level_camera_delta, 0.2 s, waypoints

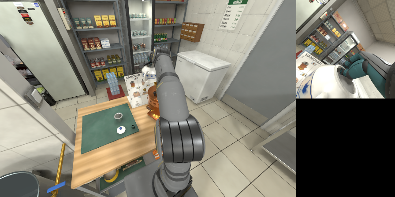R 12 244 595, -7 86 51, -13 -51 85, 0, tips 13 35 104, 18 44 104, 4 44 105. Base. Camera 1559, 0 66 75, 100 0 0

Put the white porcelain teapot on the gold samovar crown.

R554500512500527500501t504527485i498484492m500491496 B500500500
